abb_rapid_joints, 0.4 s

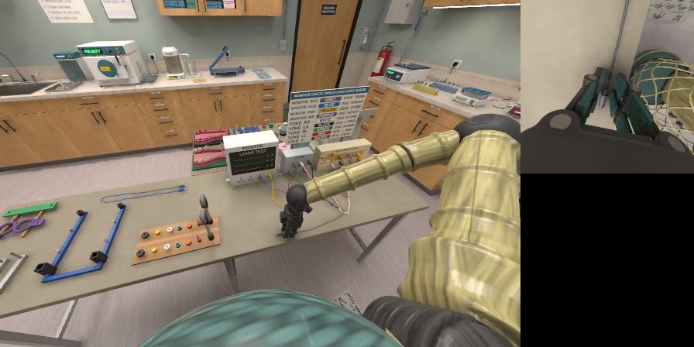R joints 113 59 40 138 -105 -59 -3, 475 -250 824, 1 4 -100, -99 17 -1, 20. Torso joints 660. Base. Head -16 42. Camera 131 -24 1516, 71 -21 -67, -28 -96 0
MoveAbsJ [112.9,59.5,39.8,137.6,-105.4,-58.9,-3.0], vmax, fine, tool0;
g_MoveTo 20.5;
Set_torso [660.3];
Set_base [0.0,0.0,0.0];
Set_head [-16.1,41.9];

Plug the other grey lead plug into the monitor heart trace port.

MoveAbsJ [112.1,59.0,39.6,137.1,-106.4,-58.1,-2.7], vmax, fine, tool0;
Set_head [-15.9,41.9];
